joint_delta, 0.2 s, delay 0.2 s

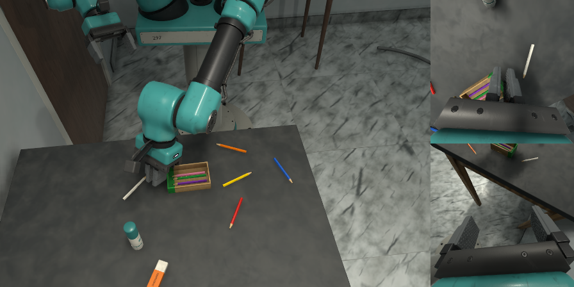R joints 21 18 139 121 30 -12, 451 -233 950, 69 42 -59, 64 -74 22, 94. L joints -16 71 49 161 -47 -14, 813 -102 876, 30 -17 -94, -61 -79 -5, 9. Camera 1254 27 1564, -61 1 -79, 2 100 -1

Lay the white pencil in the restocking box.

R500500500501500500500 L467571399500462524517
